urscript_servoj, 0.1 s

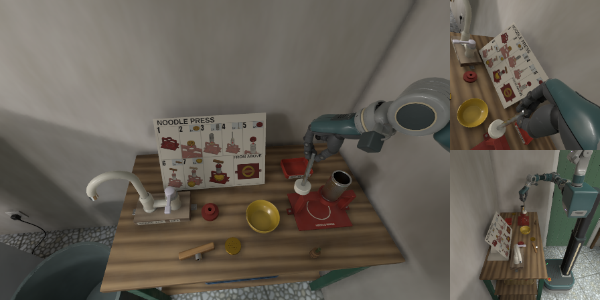R joints 57 86 -50 125 92 -60 2, 437 -254 1160, -1 1 -100, 81 59 0, 2, tips 14 38 124, 24 56 127, 6 52 124, -11 43 56, -22 42 51. Torso joints 823. Base. Camera 131 -11 1542, 66 -5 -75, -7 -100 0
servoj([1.0000, 1.5068, -0.8671, 2.1787, 1.6001, -1.0558, 0.0417])
rq_move(251)
set_thumb([0.014, 0.038, 0.124])
set_index([0.024, 0.056, 0.127])
set_middle([0.006, 0.052, 0.124])
set_ring([-0.011, 0.043, 0.056])
set_little([-0.022, 0.042, 0.051])
set_torso([0.823])
set_base([0.000, 0.000, 0.0000])

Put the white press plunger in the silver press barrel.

servoj([0.9991, 1.5907, -0.8425, 2.0825, 1.6720, -1.0625, -0.0232])
rq_move(255)
set_thumb([0.019, 0.049, 0.120])
set_index([0.022, 0.045, 0.123])
set_ring([-0.011, 0.044, 0.056])
set_base([0.000, 0.000, -0.0002])
